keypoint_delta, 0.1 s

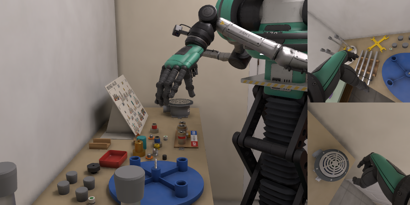R 216 294 1779, 15 99 0, -1 0 100, 21, tips 15 22 124, 15 72 126, 6 43 74, -10 40 66, -21 39 60. L 56 164 764, 0 100 0, 77 0 63, 96, tips 15 12 123, 21 -106 124, 4 -106 125, -13 -107 122, -28 -104 102. Base. Camera 508, 0 23 97, 100 2 0

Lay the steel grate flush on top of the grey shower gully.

done
